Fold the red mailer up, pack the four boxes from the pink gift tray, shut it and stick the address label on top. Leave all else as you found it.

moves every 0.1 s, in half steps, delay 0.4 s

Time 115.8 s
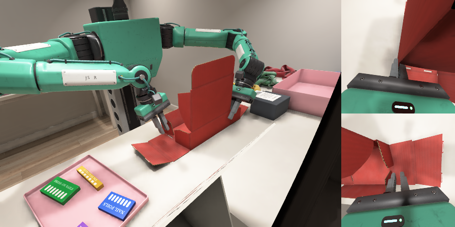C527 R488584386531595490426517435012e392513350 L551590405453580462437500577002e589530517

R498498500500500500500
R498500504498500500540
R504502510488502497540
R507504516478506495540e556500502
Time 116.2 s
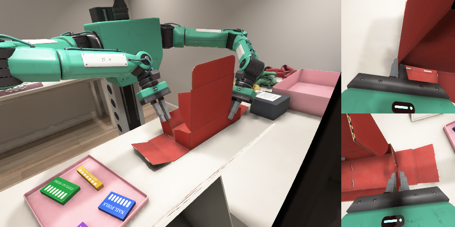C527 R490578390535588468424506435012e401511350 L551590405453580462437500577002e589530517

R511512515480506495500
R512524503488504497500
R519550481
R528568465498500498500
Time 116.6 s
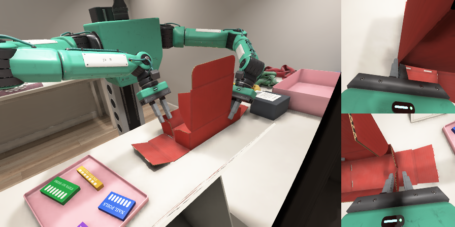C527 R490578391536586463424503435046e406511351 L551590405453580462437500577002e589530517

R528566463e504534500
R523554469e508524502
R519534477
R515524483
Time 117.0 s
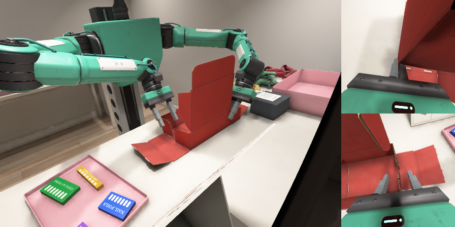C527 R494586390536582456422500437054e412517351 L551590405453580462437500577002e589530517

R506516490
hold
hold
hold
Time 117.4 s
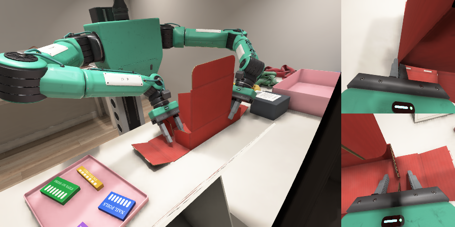C527 R499596383536582456422500437054e413521351 L551590405453580462437500577002e589530517

R496506502496500498460
R496506502496500498460
R496506502496500498460
R496506502496500498478
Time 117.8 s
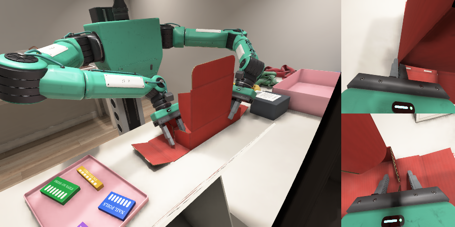C527 R500597382536583457422501437054e413521351 L551590405453580462437500577002e589530517

hold
hold
hold
hold
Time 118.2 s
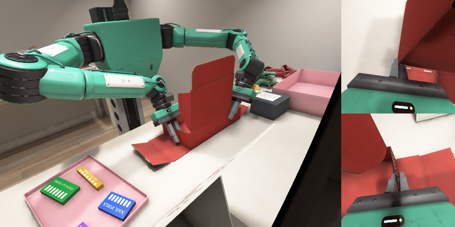C527 R500596383536583457423501437003e413521351 L551590405453580462437500577002e589530517

L498498500500500500500
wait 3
R496510500 L498498500500500500514
R496514500 L502494504500500500510
R496518500 L519466517
R494520498 L539436532
R494524498 L544426536
R494526498 L539438532500498500500e506468538
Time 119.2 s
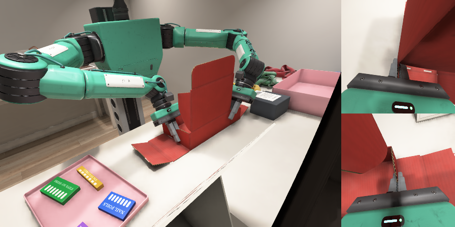C527 R500596383536583457423501437002e413521351 L551590406453580462437499577016e589530517

R494528498 L527464519506488500500e503476520
L520486507512476501500e502484510
L514500499520462503500e500482496
L514502499526450503500e500472490
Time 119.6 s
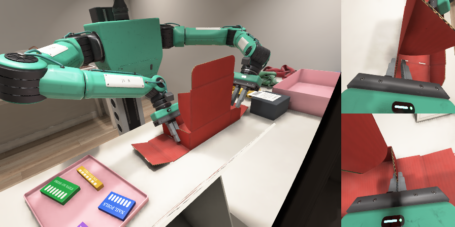C527 R500596383536583457423501437002e412521351 L559577412453580462436500577012e590524526

L514502497532436503500e499462486
L514502497538426506500e497458474
L516502497542418506500
L516502497544416506500
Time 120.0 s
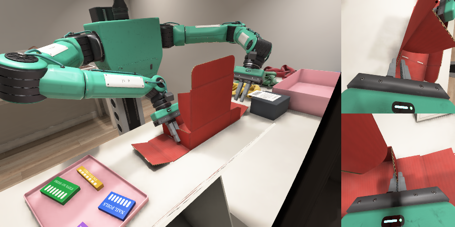C527 R500597383536583457423501437002e412521351 L563575413462584461419490557012e590519527

L514502497542418506500
L512502499538422506500e488462449
L508502500534432503500
L506500498528444503500
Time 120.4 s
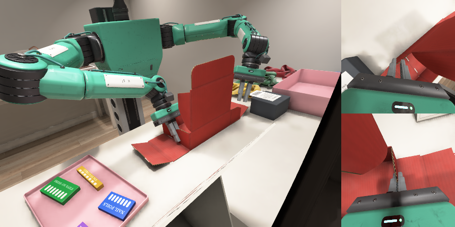C527 R500597383536583457423501437002e412521351 L567576413478593470403477500012e590511520

L504502500520460503500
L502506500514474501500
L494534496508488500500
L488562495502496500500
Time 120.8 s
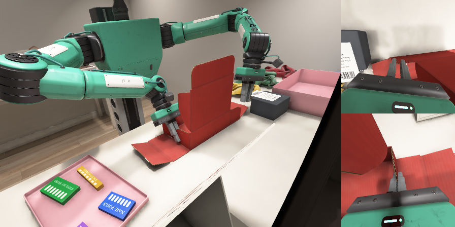C527 R500597383536583457423501437002e413521351 L569577413486598484417480448012e587504512

L476564507492500502500e506526510
L465546522480502501500
L452526540464502502500
L440518547450504506500
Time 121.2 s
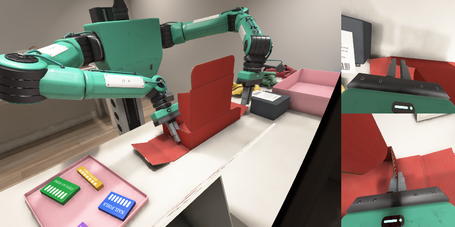C527 R500597383536583457423501437002e413521351 L568584412487599489424483437012e587507508

L429514529442508507500
L422510501440512505500
R494526498 L429508473450510494500
L444506453467504483500
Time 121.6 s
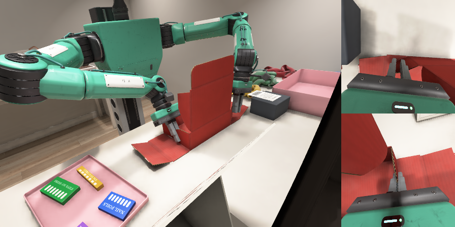C527 R500597383536583457423501437002e412521351 L559591419485593466424467444012e590512523

L459506438481500483500e496532444
L475506435492498492500e493518432
L490506444
L498504458
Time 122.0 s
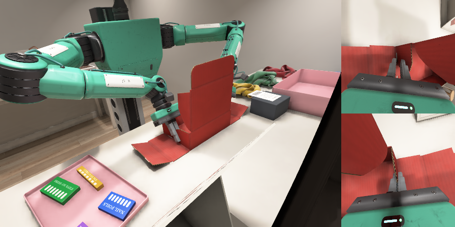C527 R500597383536583457423501437002e412521351 L546593415485577438419455463012e591522529

L501502478
hold
L502500502500500498500
L501498514
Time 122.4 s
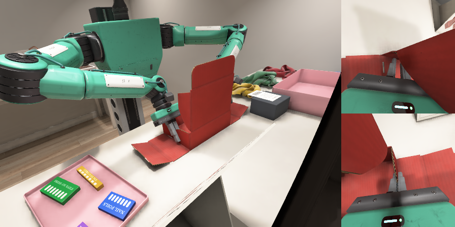C527 R500597383536583457422501437002e413521351 L543594404489575435418456464012e589524518

L504494544
L511490571504500502500
L526484583526496509500
L536476584547492516500
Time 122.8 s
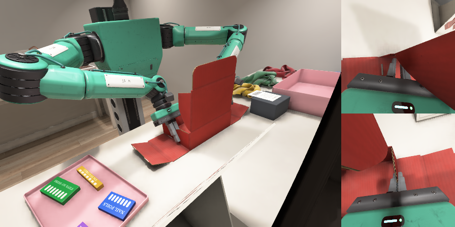C527 R500597383536583457422501437002e413521351 L543594405489575435417457464012e589525519

L524454581555492514500e499416518
L502436586556494510500
L478436593552496502500
L460452596548498496500
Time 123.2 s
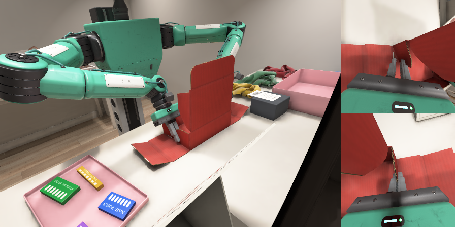C527 R500597383536583457422501437002e413521351 L548591421486584447421459455012e591517530

L448478592538500494500e494458494
L446506584528500491500
L465554557517500489500
L487596523505500488500
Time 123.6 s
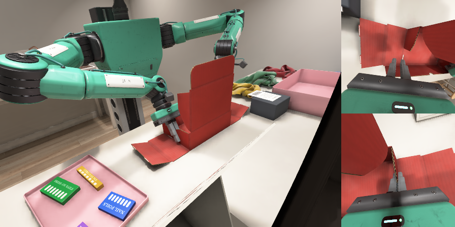C527 R500597383536583457422501437002e413521351 L545579440485597479424475440012e590504533

L502592496495500488500
L509556480487500485500
L518524463484500489500e499508480
L522508449486500493500
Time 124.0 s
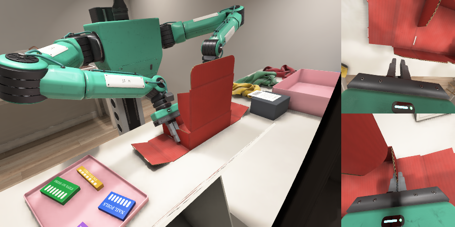C527 R500597383536583457422501437002e413521351 L538589451492599491423488437012e590504529

L523500439490500502500
L515500437492502510500
L495500434495502518500
L475496435497502524500
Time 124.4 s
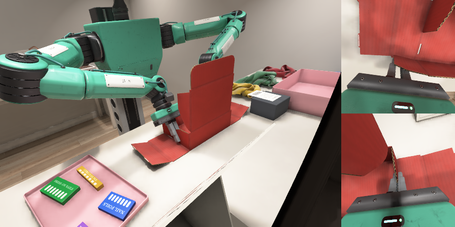C527 R500597383536583457422501437002e413521351 L541597445500598482422488438012e590508525

L454492448497502530500e497516470
L443488465497502534500
L457488482497500524500
hold
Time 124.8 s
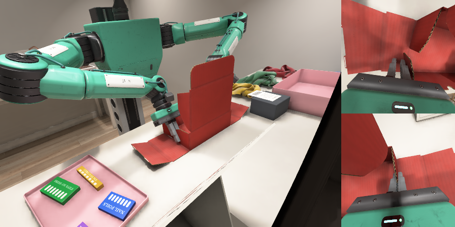C527 R500597383536583457422501437002e413521351 L541597431488597478423477440012e589511519

hold
hold
hold
hold
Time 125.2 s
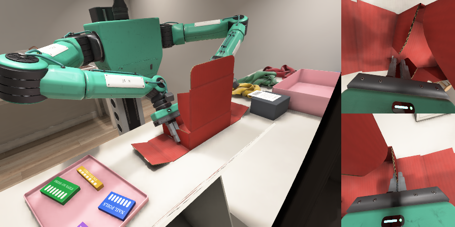C527 R500597383536583457422501437002e413521351 L533595426473593477428464441012e589513516

L498502502
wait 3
L470496505498500506500
L444492508494500510500
L448492508494500508500
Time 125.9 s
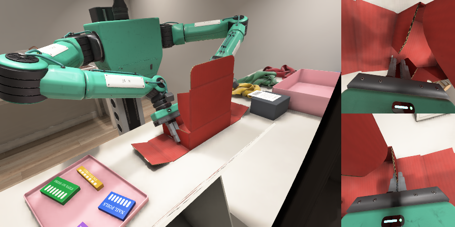C527 R500597383535583457422501437002e413521351 L533595427473593477428464441012e589514517

L472496507496500504500
L488498503
L496500502500502502500
L506500500
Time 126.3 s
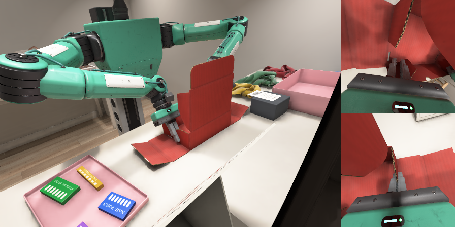C527 R500597383535583457422501437002e413521351 L526595428469591474430459442012e589515517

L522498497
L550496498
L572490501500498494500e503488530
L578476511501498474500e501460524
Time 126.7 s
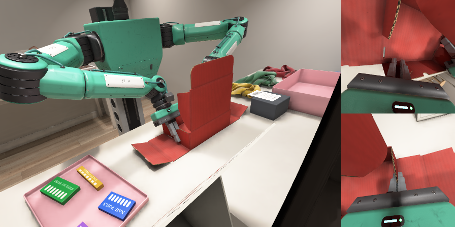C527 R500597383536583457423501436002e413521351 L524594428468591473430458443012e589516517

L567462517502498458500e497442512
L539468514502498466500
hold
L502500500500500496500
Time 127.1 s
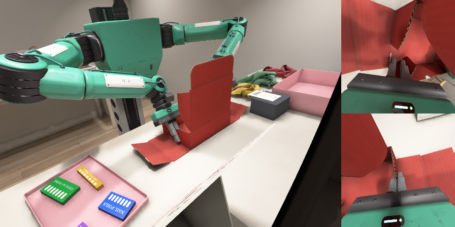C527 R500597383536583457423501436002e412521351 L536593429471592473429460442012e590512523

hold
hold
hold
hold
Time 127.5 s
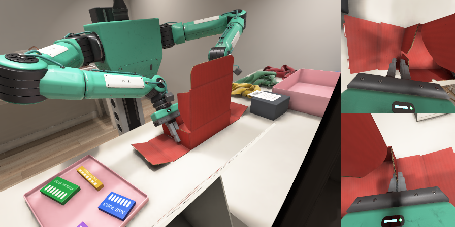C527 R500597383536583457423501437002e412521351 L543588431488596473423474441012e590507524

L498498498
hold
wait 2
L553482534506498492538
L601468567513496483500
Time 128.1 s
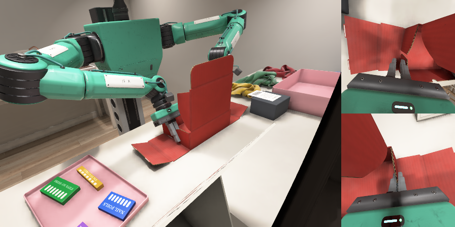C527 R500597383536583457423501437002e412521351 L543588431489596473423474441012e590507523

L607472573515496483500e499480576
L582488556513498489500e498484556
L551514532
L523540515
L506558504498500502500
